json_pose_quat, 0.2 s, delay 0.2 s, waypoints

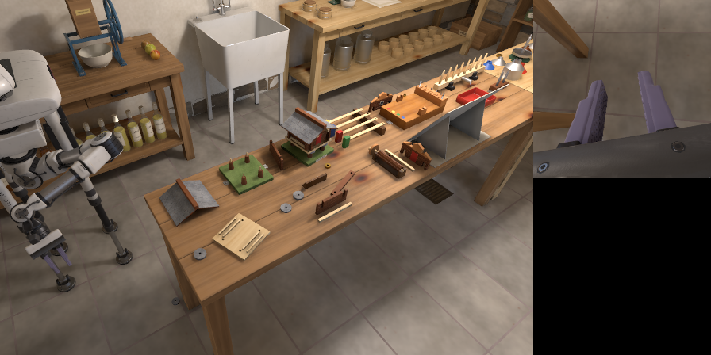R 681 3 793, 64 17 -75, 26 -97 0, 31. Base. Camera 1635 234 1873, -61 39 -69, 54 84 0
{"arm": {"position": [0.681, 0.003, 0.793], "rotation": [0.045, -0.929, -0.121, -0.348], "gripper": 0.031}, "base": [0.000, 0.000, 0.000]}

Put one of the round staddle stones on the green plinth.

{"arm": {"position": [0.681, 0.003, 0.753]}}
